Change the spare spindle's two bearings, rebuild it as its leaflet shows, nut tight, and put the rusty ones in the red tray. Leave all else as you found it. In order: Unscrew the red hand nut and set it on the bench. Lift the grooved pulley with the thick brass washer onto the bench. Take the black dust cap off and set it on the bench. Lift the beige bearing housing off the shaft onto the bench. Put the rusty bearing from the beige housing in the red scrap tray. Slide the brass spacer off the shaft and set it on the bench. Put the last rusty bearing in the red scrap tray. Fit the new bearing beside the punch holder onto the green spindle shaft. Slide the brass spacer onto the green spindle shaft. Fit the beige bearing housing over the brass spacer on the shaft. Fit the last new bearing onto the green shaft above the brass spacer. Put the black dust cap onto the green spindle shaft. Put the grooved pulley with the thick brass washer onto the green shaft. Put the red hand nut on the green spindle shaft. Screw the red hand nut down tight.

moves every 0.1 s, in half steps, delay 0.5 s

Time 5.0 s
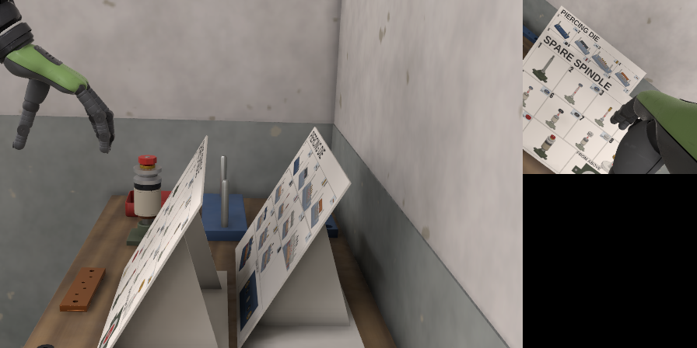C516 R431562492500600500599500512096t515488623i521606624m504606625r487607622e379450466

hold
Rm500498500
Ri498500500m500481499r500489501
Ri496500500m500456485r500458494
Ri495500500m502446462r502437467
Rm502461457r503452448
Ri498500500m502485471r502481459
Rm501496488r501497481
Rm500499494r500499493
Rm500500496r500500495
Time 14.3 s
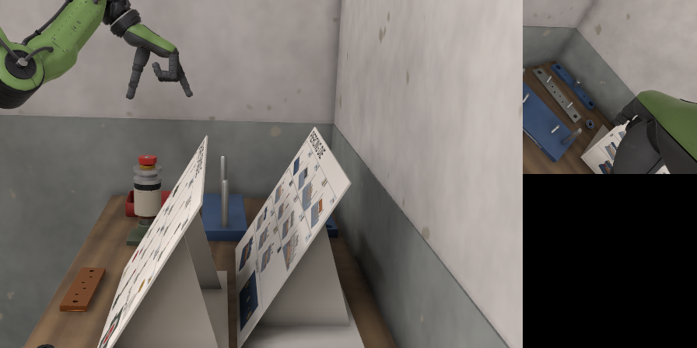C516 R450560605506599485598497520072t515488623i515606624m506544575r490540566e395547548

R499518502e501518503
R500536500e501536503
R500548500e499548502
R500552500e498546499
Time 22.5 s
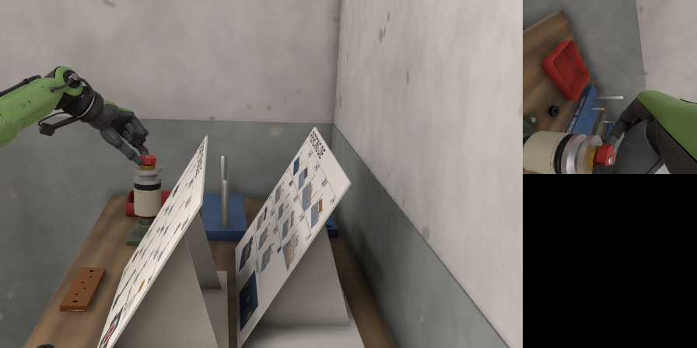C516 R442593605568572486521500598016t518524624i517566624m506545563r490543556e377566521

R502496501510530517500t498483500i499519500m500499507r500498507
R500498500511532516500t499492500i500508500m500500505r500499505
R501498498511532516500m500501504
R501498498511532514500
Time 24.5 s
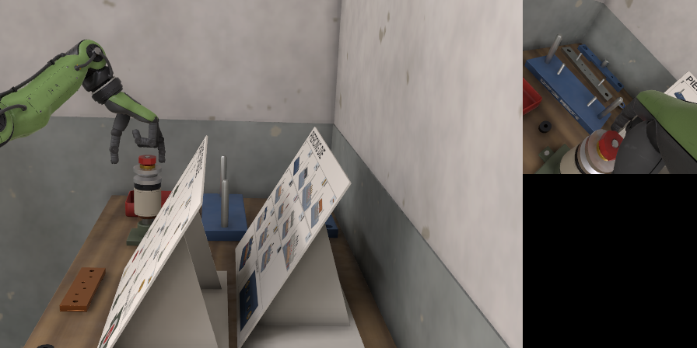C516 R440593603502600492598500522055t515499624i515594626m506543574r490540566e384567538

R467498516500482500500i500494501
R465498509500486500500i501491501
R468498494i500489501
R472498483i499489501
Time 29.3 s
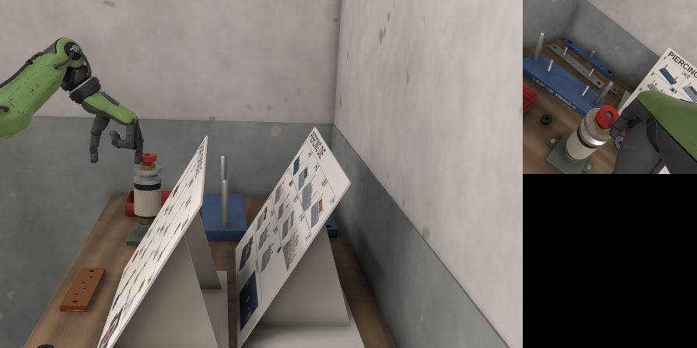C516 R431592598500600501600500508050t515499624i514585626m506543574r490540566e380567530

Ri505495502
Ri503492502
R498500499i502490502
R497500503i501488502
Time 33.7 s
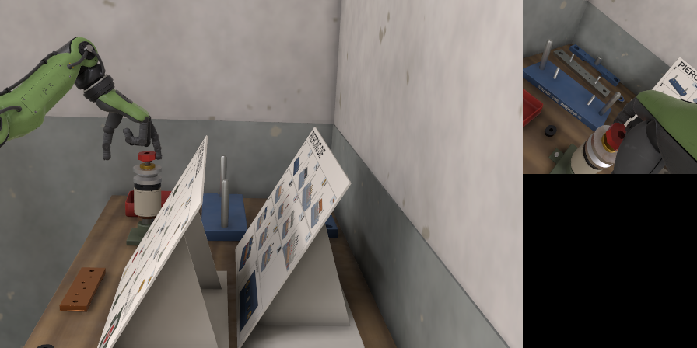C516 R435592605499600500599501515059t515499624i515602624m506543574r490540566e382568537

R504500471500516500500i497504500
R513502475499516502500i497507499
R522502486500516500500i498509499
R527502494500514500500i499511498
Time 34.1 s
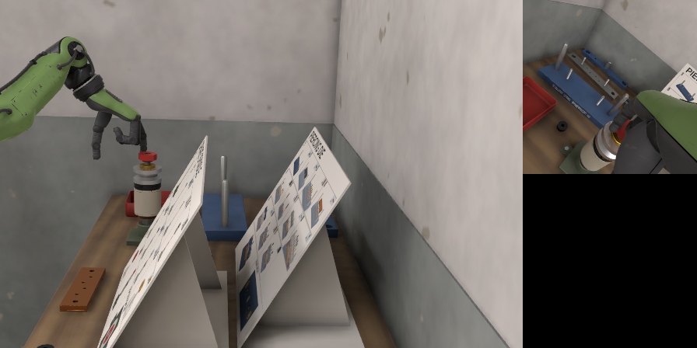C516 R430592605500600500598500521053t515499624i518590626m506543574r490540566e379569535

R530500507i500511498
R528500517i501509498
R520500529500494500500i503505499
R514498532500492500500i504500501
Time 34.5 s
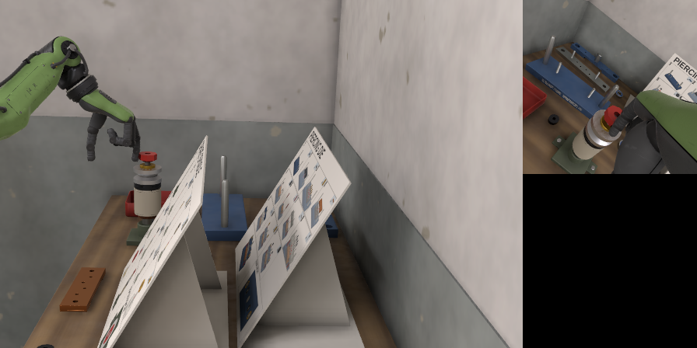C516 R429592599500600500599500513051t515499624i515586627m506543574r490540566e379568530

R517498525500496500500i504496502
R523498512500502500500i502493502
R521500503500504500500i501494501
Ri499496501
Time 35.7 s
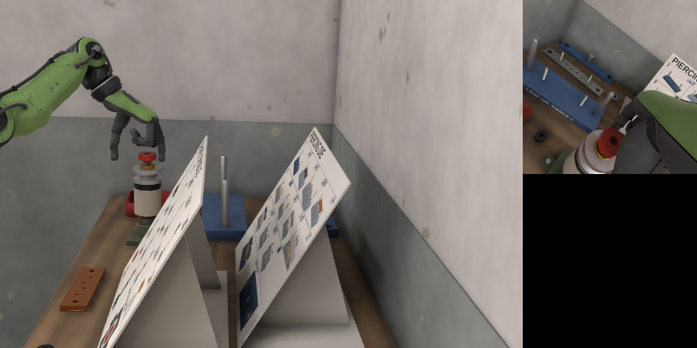C516 R440592603499600500600501507055t515499624i515594626m506543574r490540566e384567538

R517498501t500510500i500488500
Rt500509500i500488500
Rt500509500i500489500
R500498500t500509500i500494500
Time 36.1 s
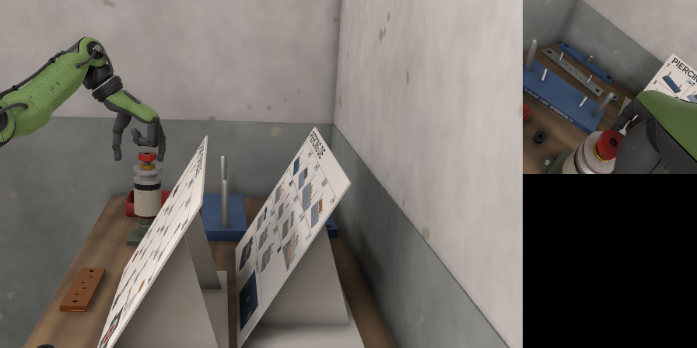C516 R441592603499600500600501506044t515506625i515587625m506543574r490540566e385567538

Rt500499499i500497499
Rt500503499i501492498m500500499r500500499
Rt501509498i502487497m500500497r500500497
Rt501512497i502485496
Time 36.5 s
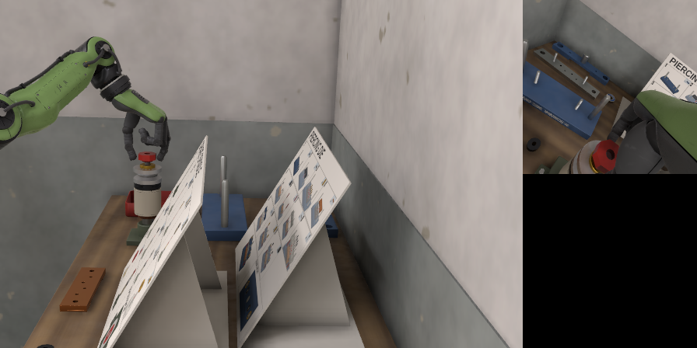C516 R444592604500600500600500503024t515518625i515571626m506543574r490540566e387566540

Rm500500497r500500497
Rt501514497i502484496m500500497r500500497
Rm500500497
Rm500500497r500501497
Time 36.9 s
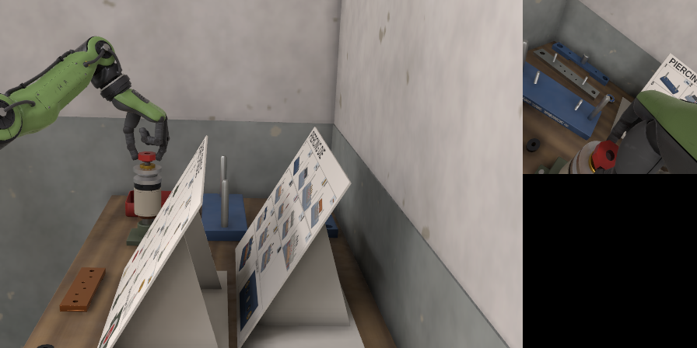C516 R444591604500600500600500503020t515521624i515569626m506543574r490540565e387566540

hold
Rm500500497r500501497
hold
Rm500500497r500501498
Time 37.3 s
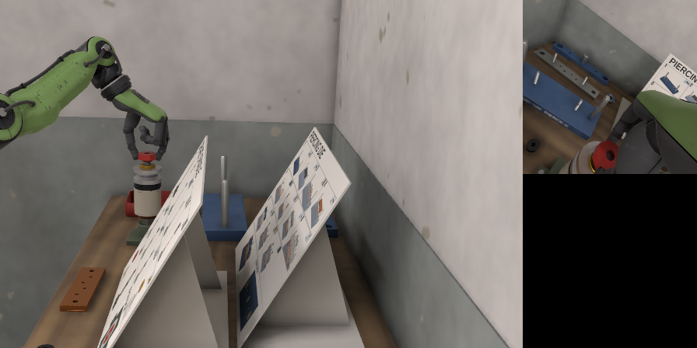C516 R444591604500600500600500503018t515523624i515567625m507544570r490540561e387566540

R498492499500502500500
R498480499500504500500
R496470505m500501499
R494466515500498500500
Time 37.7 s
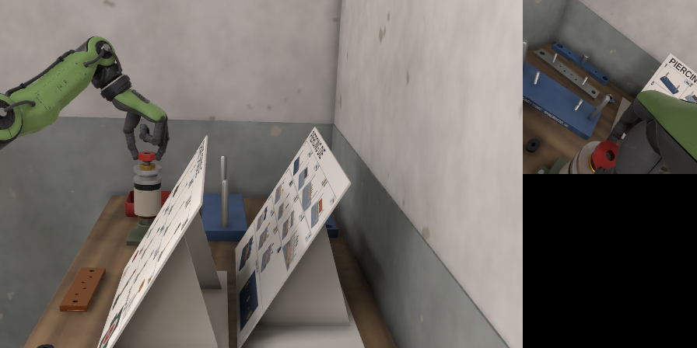C516 R444591604500600500600500503018t515523624i515568626m507544566r490542558e387566540

R488476527500488500500
R482494540500476500500
R478512549500468500500
R476520555500466500500
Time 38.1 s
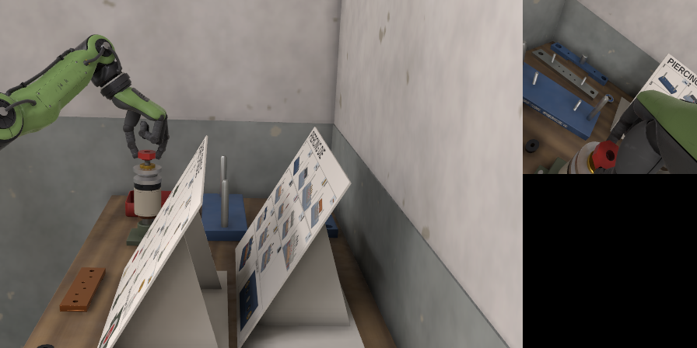C516 R444590604500600500600500502018t515523624i515567626m507544563r490543556e387566540

R475532557500466500500
R472546558500466500500
R475566550500468500500
R480584541503472499500
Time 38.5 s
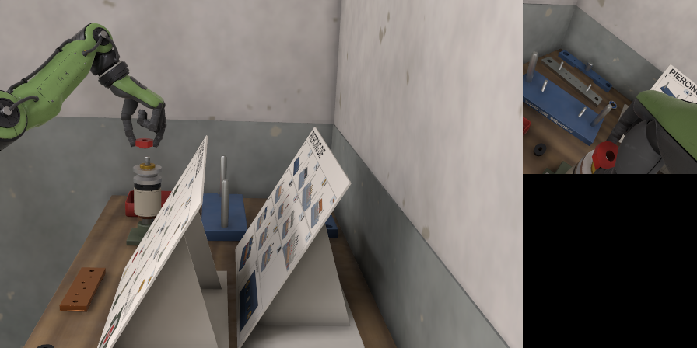C516 R442585609500600500600500510018t515522624i515567626m507545563r490543556e387566545

R488598527503478499500
R492606512500484500500
R497608503500488500500
R498604499501490498500
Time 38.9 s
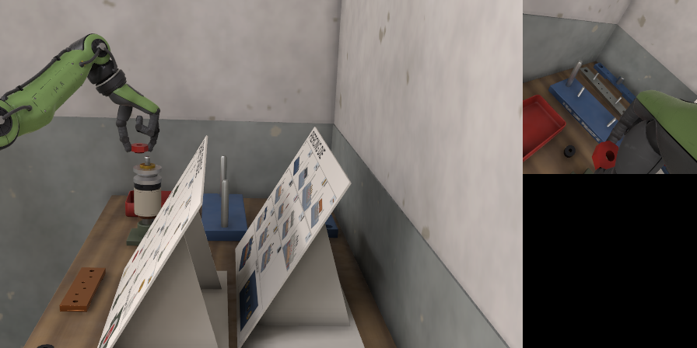C516 R437592620500600499594501534018t515522624i515567626m507545563r490543556e381570551

R499592497501492498500
R501572498500494500500
R500552500
R500534500503498499500
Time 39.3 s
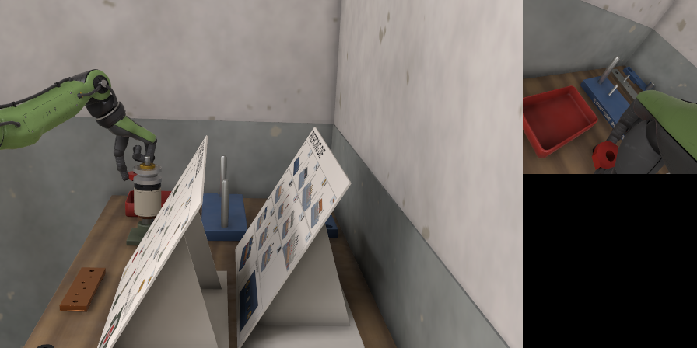C516 R435611626500600500587501549018t515522624i515567626m507545563r490543556e374573553

R501520498501498498500
R501508498
R500500500500500500500
hold
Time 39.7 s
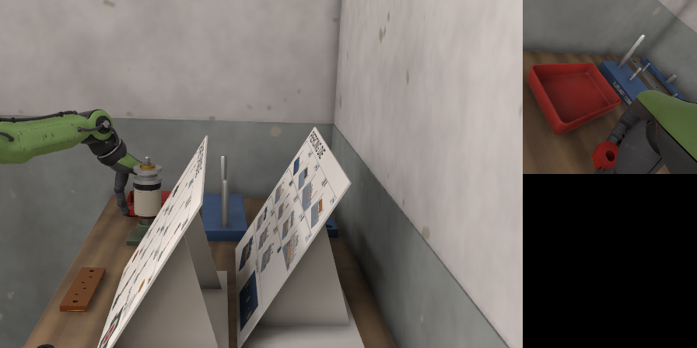C516 R434629626500600499584501555018t515522624i515567626m507545563r490543556e371574553

hold
Rt501507499i501492498
Rt500501500i500499500
Rt500499500i500502500
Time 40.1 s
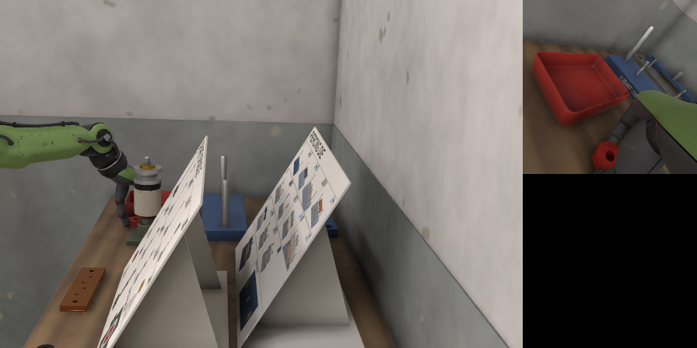C516 R435634626500600500583500556018t515522624i515567626m507545563r490543556e370574554

Rt500498500i500503500
Rt500496500i500503500
Rt500492500i500509500m500499503r500499502
Rt500485500i500516500m500499506r500499505
Rt500486500i500516499m500500506r500498506
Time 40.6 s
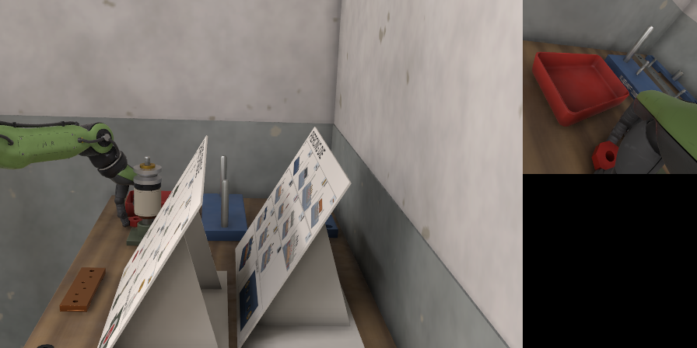C516 R434634626500600500583500556020t515521624i515568626m507545563r490543556e370574554

Rt500492500m500500506r500499506
Rm500500505r500499505
Rm500500504
hold
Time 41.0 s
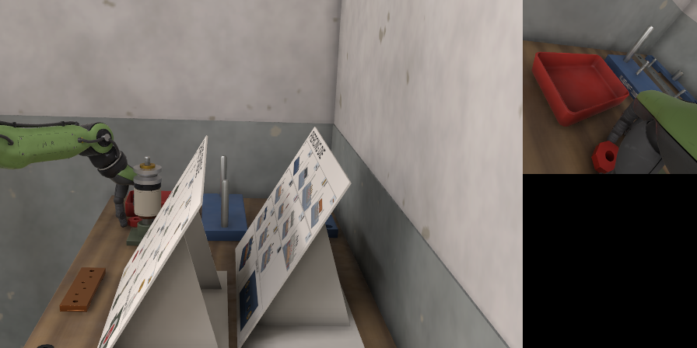C516 R435634626500600500583500556030t515515624i514576626m507544565r490542557e370574554

hold
hold
hold
hold
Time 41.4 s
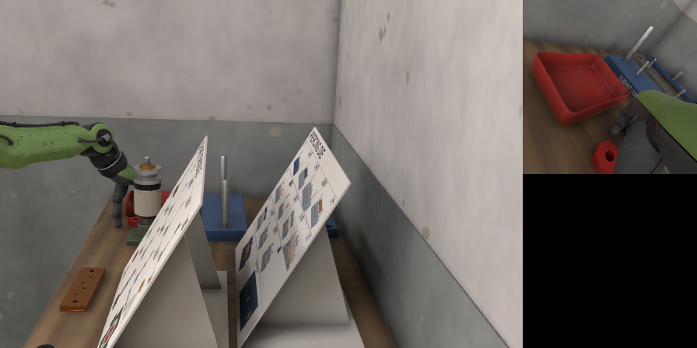C516 R435634626500600500583500556047t515504624i514589625m507543572r490540565e370574554

R500492500
R500478500500502500500
R500454500500504500500
R500430500500506500500
R501408498500510500500
R504394491502516501500
R508394482503524503500
R513406471505532504500
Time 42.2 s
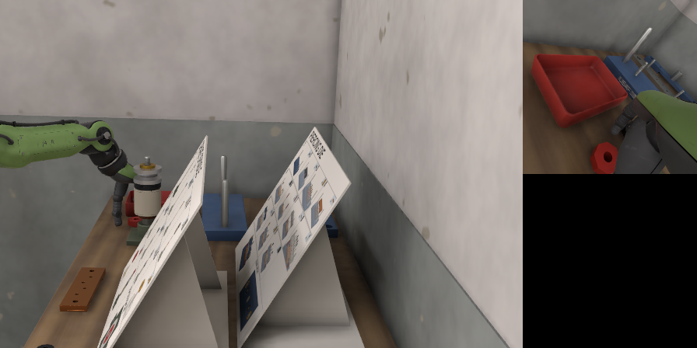C516 R435632626500600500583500555047t515504624i514589625m507544574r490540566e370574554

R517420462505536502500
R519436458505536502500
R519448458507538503500
R518456460507538503500
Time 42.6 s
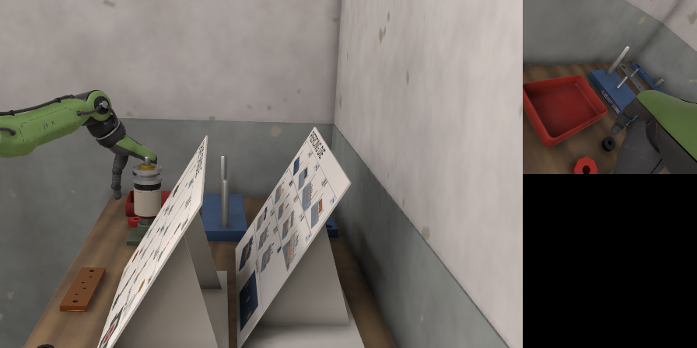C516 R435615625500600501587500549047t515504624i514589625m507544574r490540566e373574551

R518462460506538501500
R518464460506536501500
R515468461506536501500
R514470463506534501500
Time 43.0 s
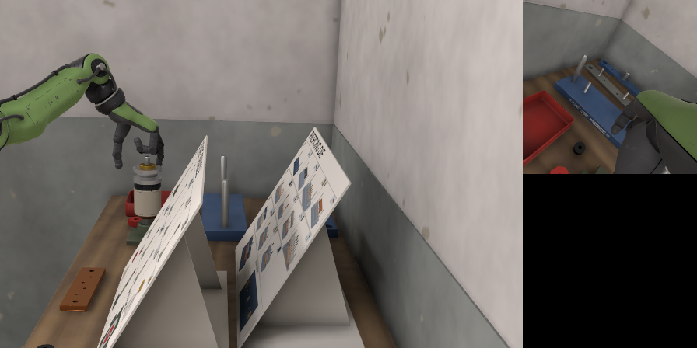C516 R438598618499600505596500527047t515504624i514589625m507544574r490540566e379571547

R514486469504526500500
R509510480503514499500
R505536489500500500500
R502552496500490500500
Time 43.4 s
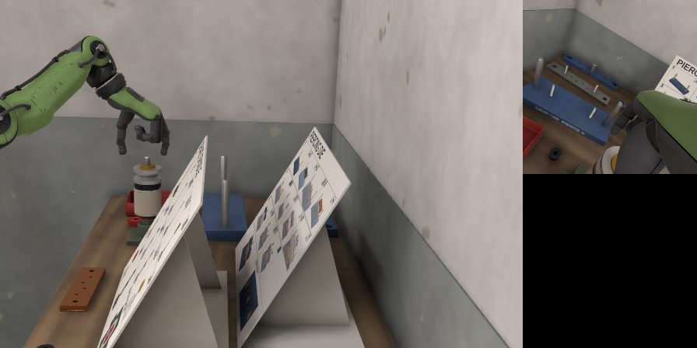C516 R441590610500599511600500501047t515504624i514589625m507544574r490540566e385567542

R500554500500488500500
R499542502500490500500
R500524500
R500510500
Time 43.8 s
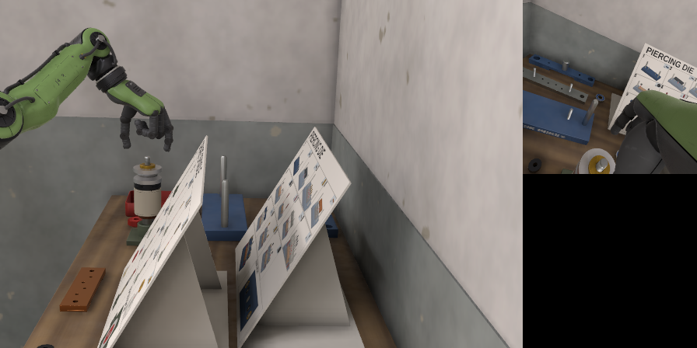C516 R444587604502599515598500482047t515504624i514589625m507544574r490540566e388565538

hold
hold
Rt500504500i500494500
Rt500512500i500486500
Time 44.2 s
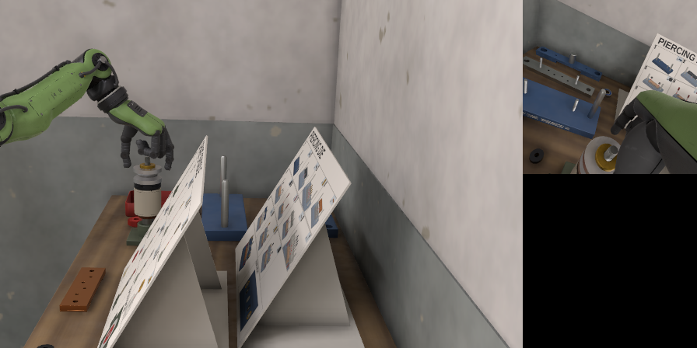C516 R444597604501599514599500489047t515504624i514589625m507544574r490540566e384567535

Rt500512500i500487500
Rt500511500i500495500
Rt500502500i501495500
Rt501509499i502487499m500500498r500501498
Rt502517498i503480497m500500497r500500497
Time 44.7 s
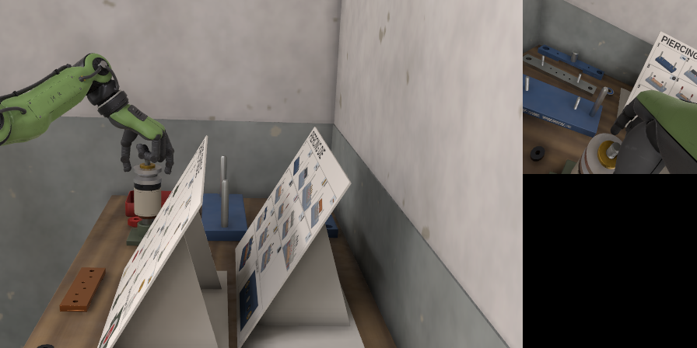C516 R444598604501599515599501489046t515505624i514587625m507544574r490540566e384567535

Rt501518498i502480497m500500497r500500497
Rt501521497i502478496m500500497r500500497
Rm500500497r500500497
Rm500500497r500500497
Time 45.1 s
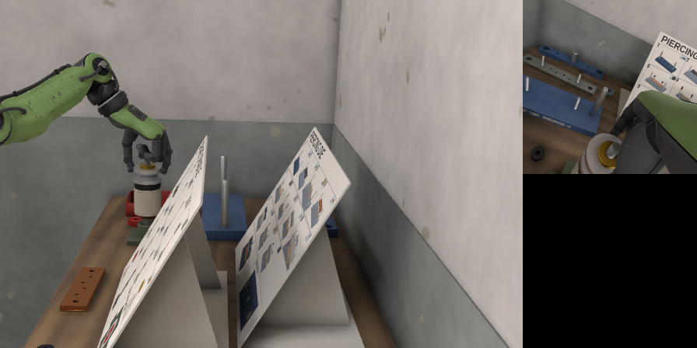C516 R444598604501599515599501489035t515512625i514580625m507544574r490540566e384567535

Rm500500497r500501497
hold
Rm500500497r500501498
R497498501
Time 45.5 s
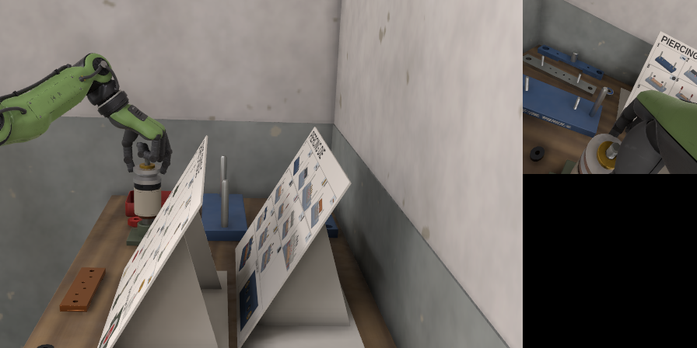C516 R444598604501599515599500489033t515512625i515578625m507544570r490540562e384567535

R498484499501502498500
R498468499501506498500m500501498r500501499
R499442502500512500500
R497426501500516500500
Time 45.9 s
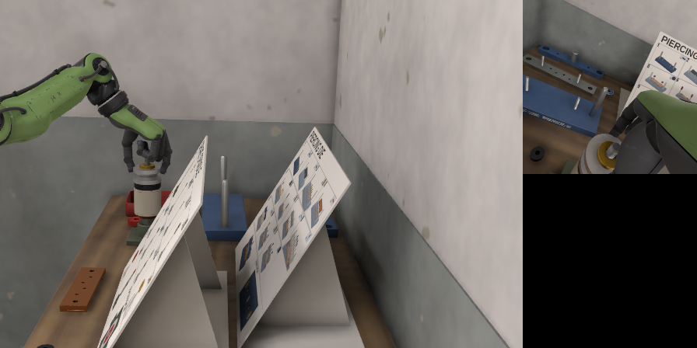C516 R444598604501599515599500489033t515513625i515578625m507544566r490541558e384567535

R496424498500516500500
R491436490500516500500
R482462477500516500500
R470490460500516500500
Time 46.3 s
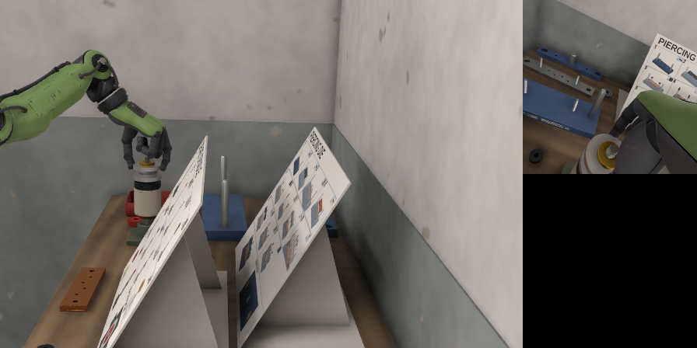C516 R444596604502599515599500488033t515513625i515578625m507544564r490542557e385566535

R458518446499514502500
R452536440500510500500
R452560441500502500500
R457578448499490502500
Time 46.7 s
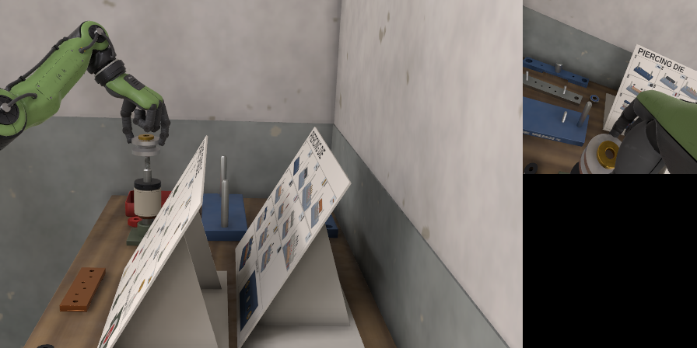C516 R444582603504599515597500476034t515513625i515578625m507545563r490543556e390564539

R471588463499476502500
R483588479500468500500
R494588493500464500500
R497588501500462500500
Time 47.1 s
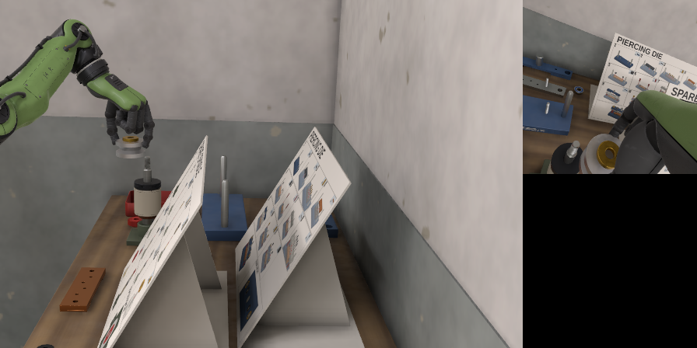C516 R436584593505599514594500467034t515513625i515578625m507545563r490543556e387563529

R499590502500464500500
R499592502500466500500
R499582502500474500500
R499566502502480501500t502521497
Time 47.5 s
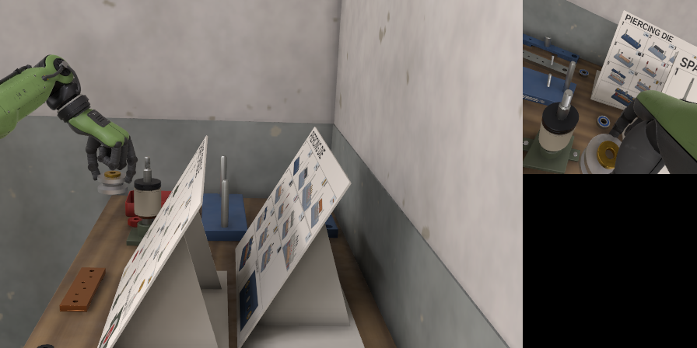C516 R430601585503599515598500480034t515513625i515578625m507545563r490543556e379561513

R499544502503488499500
R499528502500492500500
R500512500
hold
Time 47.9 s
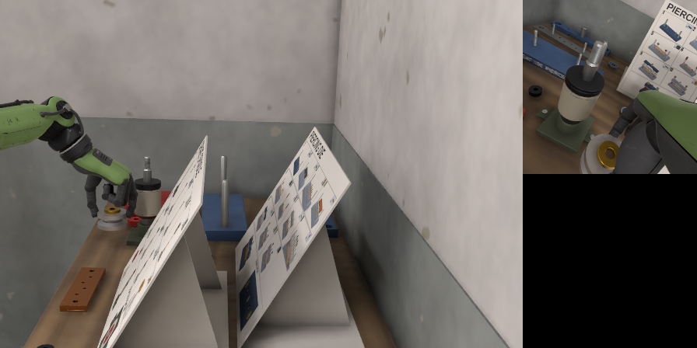C516 R430619585499599514600500505034t515513625i515578625m507545563r490543556e372562510

hold
hold
hold
Rt501511499i501489499
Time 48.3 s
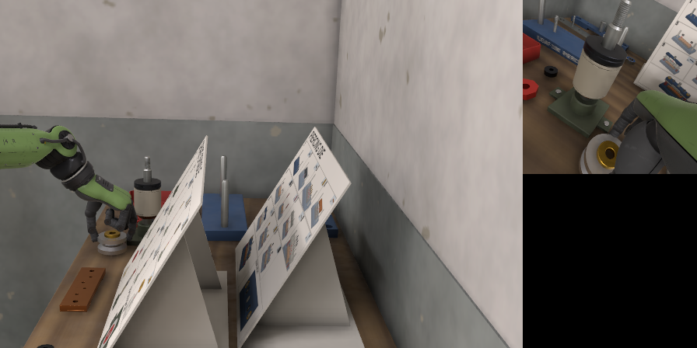C516 R429630585497599515599500516034t515513625i515578625m507545563r490543556e369565511

Rt499500500i500499500
Rt500498500i500501500
Rt500497500i500502500
Rt500497500i500503500
Rt500494500i500509500m500499503r500499502
Rt500496500i500507500m500499507r500499505
Rm500498507r500498506
Rm500500506r500499506
Rm500500505r500499504
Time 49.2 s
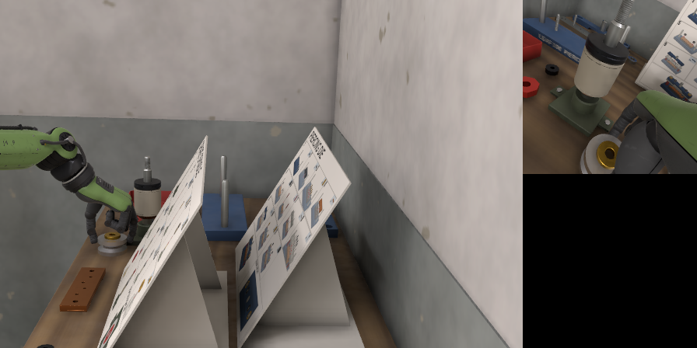C516 R429630585497599514599500516038t515510625i515580626m507545563r490543556e369565512

R500494500500502500500r500500503
R500480500500504500500
R499458502500510500500r500500501
R499436502500516500500
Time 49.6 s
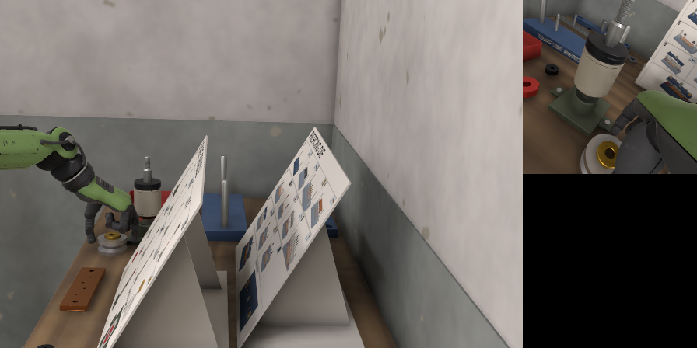C516 R429630585497599514599500516045t515505625i515588626m507543569r490541561e369565512

R502422505502524501500
R507416510503530499500
R512414516504534500500
R518418523507536499500
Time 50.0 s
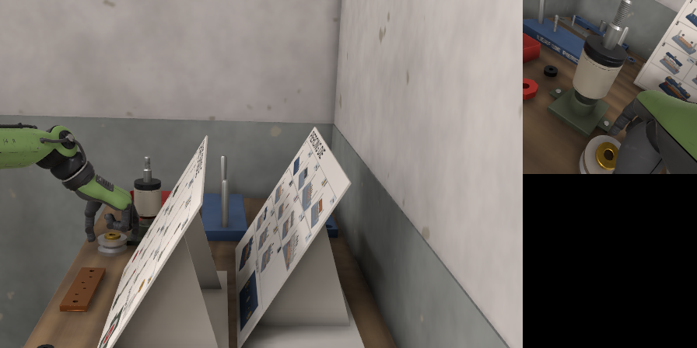C516 R429629585498599515599500515046t515505625i515588626m507543574r490540565e369564511

R526422536510534498500
R534424546514530498500
R539428550515524496500
R538436547515518496500
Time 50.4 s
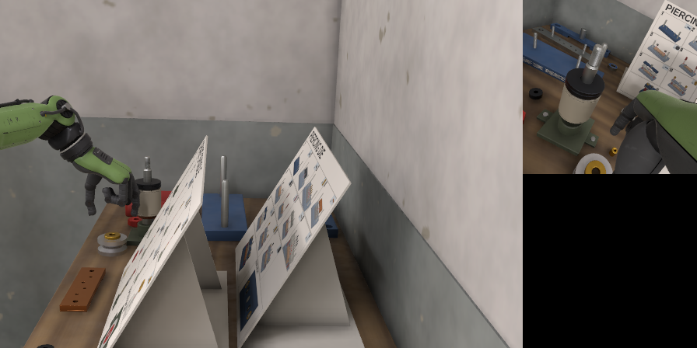C516 R430614586500599516600500499046t515505625i515588626m507543574r490540566e374562510

R534448541512510497500
R527464534510506498500
R518486523506500496500
R510510511503496497500
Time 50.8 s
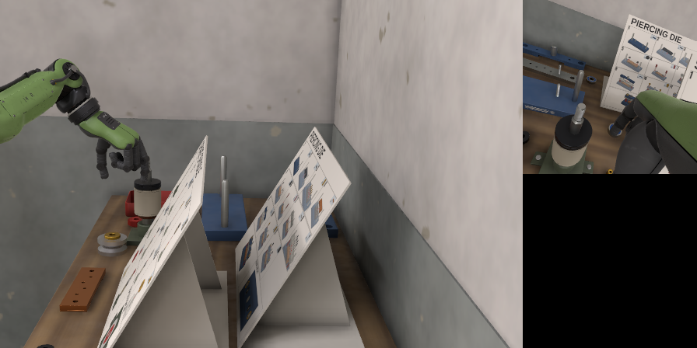C516 R435597593506597523597500475046t515505625i515588626m507543574r490540566e381563519

R505536504503490499500
R502556501503486499500
R502568501500484500500
R502568501500484500500
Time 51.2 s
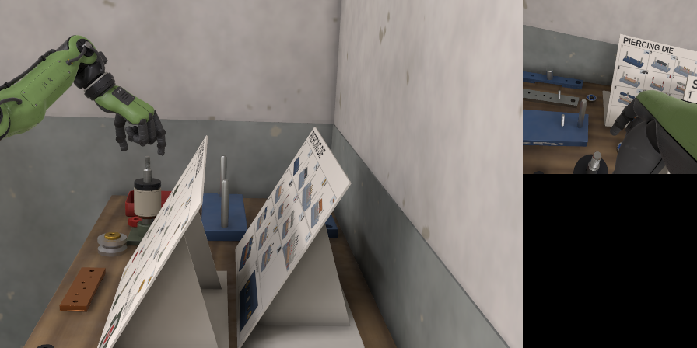C516 R443587602510595530594500466046t515505625i515588626m507543574r490540566e386564530

R500556500500488500500
R498540499500490500500
R500522500
hold
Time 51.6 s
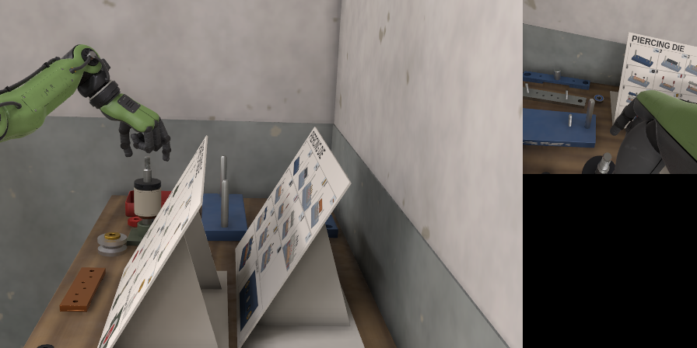C516 R444593604509594533596500472046t515505625i515588626m507543574r490540566e384565529

hold
hold
Rt500507500i500493500
Rt500511500i500489500
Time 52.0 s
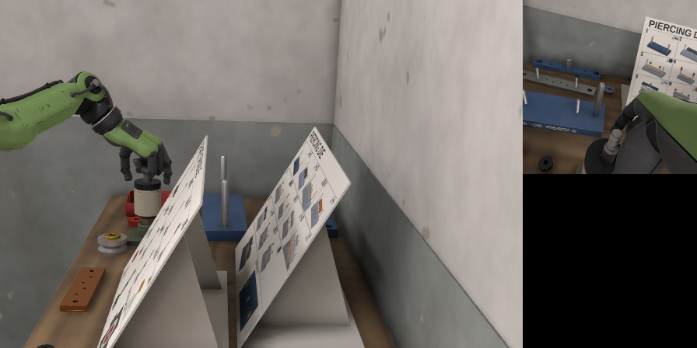C516 R444604604506594533598500481046t515505625i515588626m507543574r490540566e380566527

Rt500510500i500489500
Rt500509500i500495500
Rt500501500i501497500
Rt500506499i501491499m500500498r500500498
Rt501512498i502485498m500500497r500500497
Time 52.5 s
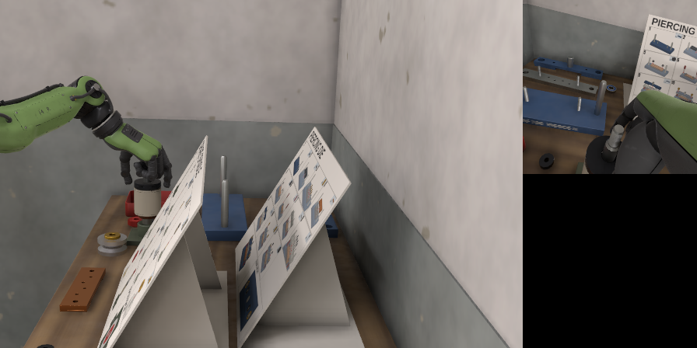C516 R444605604506594534598500482043t515507625i515586626m507543574r490540566e380567527

Rm500500497r500500497
Rt501515498i501484497m500500497r500500497
Ri501484497m500500497r500500497
Rm500500497r500500497
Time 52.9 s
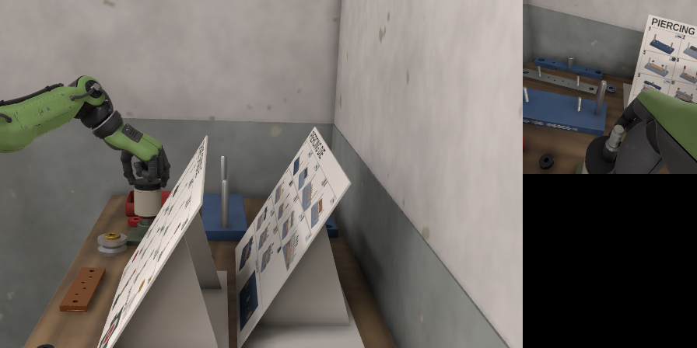C516 R444605604506594534598500482033t515514625i515580626m507543574r490540566e380567527

Rm500500497r500501497
hold
Rt501516498m500500497r500501498
hold
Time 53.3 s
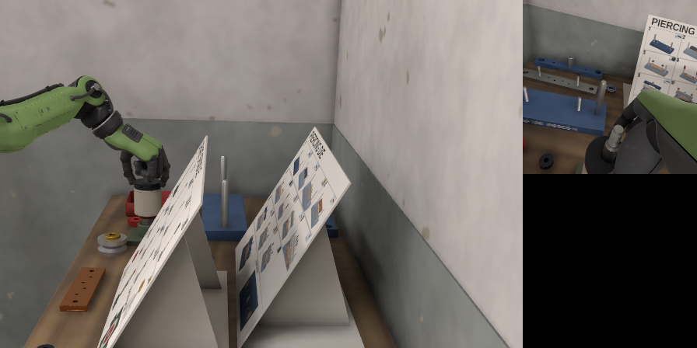C516 R444605603506594534598500482032t515514624i515578625m507543570r490540562e380567527

Rm500501498r500501498
R498492499
R498480499500504500500
R498458499500510500500
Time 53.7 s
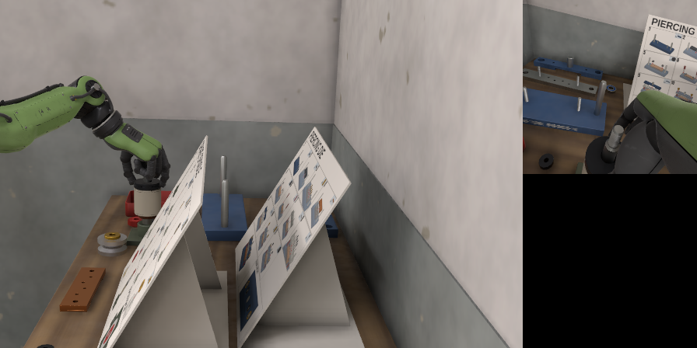C516 R444605604506594534598500482032t515514624i515577625m507543566r490541558e380567527

R497434501500514500500
R497422501500518500500
R497422501500518500500
R507430499500520500500
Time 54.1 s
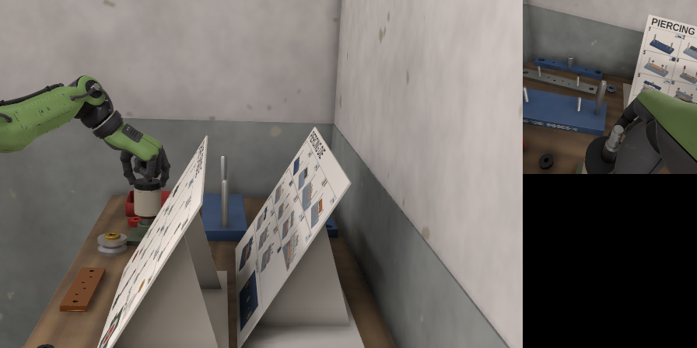C516 R444605603506594534598500482032t515514624i515578625m507544564r490542556e380566527

R520444494500522500500
R535468489500522500500
R546498485500518500500
R557524479500516500500
